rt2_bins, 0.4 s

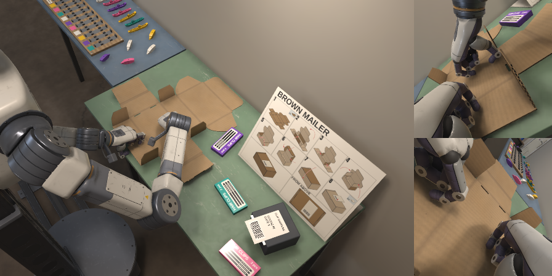R 502 -48 779, 19 0 -98, 9 100 2, 28, tips 16 17 106, 16 77 107, 6 44 74, -10 40 66, -21 39 59. L 355 -14 781, 18 0 -98, -98 -2 -18, 27, tips 16 -18 106, 16 -77 107, 6 -43 74, -10 -40 66, -21 -39 59. Base. Camera 59 -784 1927, 38 45 -81, 76 -65 0

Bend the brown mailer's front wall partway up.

0 128 128 128 128 128 128 175 128 128 128 128 128 128 128 128 128 128 128 128 128 128 128 134 128 128 129 129 128 183 128 128 128 128 128 128 128 128 128 128 128 128 128 128 128 128 128 128
